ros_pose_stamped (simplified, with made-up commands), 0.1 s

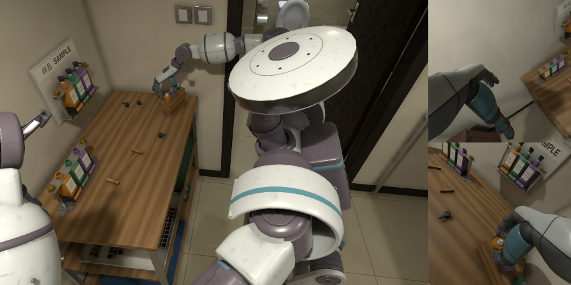R 642 -626 942, 0 0 -100, 94 35 0, 44, tips 21 26 153, 34 90 155, 9 90 154. L 608 307 1306, 0 0 -100, -100 0 0, 119, tips 21 14 152, 30 -130 154, 6 -130 154. Base. Camera 157 497 1761, 14 -70 -70, -98 -20 1
right_pose: {position: {x: 0.6417, y: -0.6259, z: 0.9416}, orientation: {x: -0.569, y: -0.822, z: 0.002, w: 0.002}}
right_gripper: {position: 0.0441}
right_thumb: {thumb_x: 0.0212, thumb_y: 0.0258, thumb_z: 0.1530}
right_index: {index_x: 0.0335, index_y: 0.0903, index_z: 0.1545}
right_middle: {middle_x: 0.0094, middle_y: 0.0904, middle_z: 0.1545}
left_pose: {position: {x: 0.6076, y: 0.3071, z: 1.3063}, orientation: {x: -0.708, y: 0.706, z: -0.002, w: 0.000}}
left_gripper: {position: 0.1190}
left_thumb: {thumb_x: 0.0215, thumb_y: 0.0137, thumb_z: 0.1519}
left_index: {index_x: 0.0299, index_y: -0.1296, index_z: 0.1536}
left_middle: {middle_x: 0.0058, middle_y: -0.1301, middle_z: 0.1545}
base: {forward: 0.0000, left: 0.0000, turn_left: 0.000}

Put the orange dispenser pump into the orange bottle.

right_pose: {position: {x: 0.6416, y: -0.6262, z: 0.9348}, orientation: {x: -0.569, y: -0.822, z: 0.001, w: 0.002}}
right_gripper: {position: 0.0438}
right_thumb: {thumb_x: 0.0218, thumb_y: 0.0262, thumb_z: 0.1529}
right_index: {index_x: 0.0336, index_y: 0.0899, index_z: 0.1545}
right_middle: {middle_x: 0.0094, middle_y: 0.0900, middle_z: 0.1544}
left_pose: {position: {x: 0.6076, y: 0.3070, z: 1.3066}, orientation: {x: -0.708, y: 0.706, z: -0.002, w: 0.000}}
base: {forward: -0.0001, left: -0.0001, turn_left: 0.000}
